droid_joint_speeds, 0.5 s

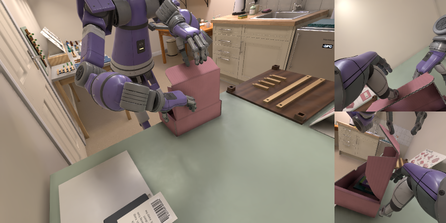R joints 62 34 -28 66 97 -87 -62, 507 -176 905, -21 31 -93, 27 93 25, 83, tips 15 -2 124, 21 96 126, 4 96 125, -13 97 122. L joints 71 6 -55 116 4 -99 50, 502 -78 1063, 32 -7 -94, -93 18 -33, 52, tips 14 -14 124, 21 -80 126, 4 -80 125, -12 -81 121. Torso joints 470. Base. Camera 906 -501 1261, -68 48 -56, 64 75 -14

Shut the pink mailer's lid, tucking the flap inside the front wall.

[-0.09, 0.06, 0.03, 0.20, 0.02, 0.02, 0.10, 0.13, 0.000, 0.000, 0.000, 0.000, 0.000, 0.000, 0.000, 0.000, 0.000, 0.000, 0.000, 0.000, -0.15, 0.08, -0.10, 0.22, -0.09, -0.08, 0.06, 0.45, 0.001, 0.002, -0.001, 0.000, 0.000, 0.000, 0.000, 0.000, 0.000, 0.000, 0.000, 0.000, 0.000, 0.000, 0.000, 0.000]
